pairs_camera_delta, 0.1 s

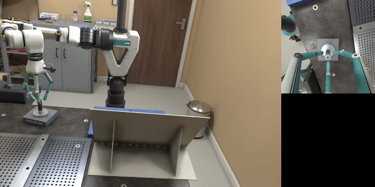R -481 29 1100, -11 89 45, -66 27 -70, 39, tips 0 -26 199, 23 13 199, -22 13 199. Base. Camera 680, 11 -89 -45

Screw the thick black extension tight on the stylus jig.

position x=+1 y=+0 z=+1 rotation rx=-1.8 ry=-1.0 rz=+0.4 grip=-1 thumb thumb_x=+0 thumb_y=+0 thumb_z=+0 index index_x=+1 index_y=-1 index_z=+0 middle middle_x=+0 middle_y=+1 middle_z=+0
